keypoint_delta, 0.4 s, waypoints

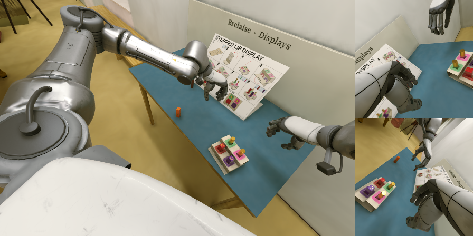R 368 445 223, 17 98 12, -44 -4 90, 38, tips 14 24 134, 25 78 136, 7 78 135, -11 78 131. L 168 455 445, 0 100 0, -99 0 -12, 38, tips 14 -24 134, 25 -78 135, 6 -77 135, -12 -78 132. Base. Camera 647, 0 81 59, 100 0 0

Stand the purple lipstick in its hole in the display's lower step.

done
